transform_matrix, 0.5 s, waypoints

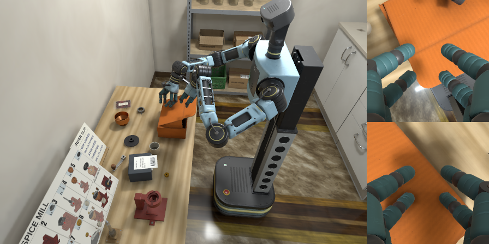R 575 -32 936, 34 40 -85, 77 -64 0, 28, tips 19 -22 131, 19 22 131, -19 22 131, -19 -25 132. L 445 64 1042, 33 -16 -93, -45 -89 -1, 28, tips 19 22 131, 19 -22 131, -19 -22 131, -19 22 131. Base. Camera 375 1048 1862, 6 -71 -70, -100 -9 0
right matrix: 0.544 0.767 0.340 0.575 0.652 -0.642 0.404 -0.032 0.528 0.002 -0.849 0.936; gripper: 0.028; thumb: 0.019 -0.022 0.131; index: 0.019 0.022 0.131; middle: -0.019 0.022 0.131; ring: -0.019 -0.025 0.132
left matrix: 0.832 -0.449 0.326 0.445 -0.420 -0.894 -0.158 0.064 0.363 -0.005 -0.932 1.042; gripper: 0.028; thumb: 0.019 0.022 0.131; index: 0.019 -0.022 0.131; middle: -0.019 -0.022 0.131; ring: -0.019 0.022 0.131
base: 0.000 0.000 0.000

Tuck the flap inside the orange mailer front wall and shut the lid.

right matrix: 0.545 0.766 0.340 0.659 0.651 -0.642 0.404 -0.015 0.528 0.001 -0.849 0.924; gripper: 0.027; middle: -0.019 0.023 0.132; ring: -0.019 -0.023 0.132
left matrix: 0.845 -0.440 0.305 0.435 -0.412 -0.898 -0.153 0.007 0.341 0.003 -0.940 1.041
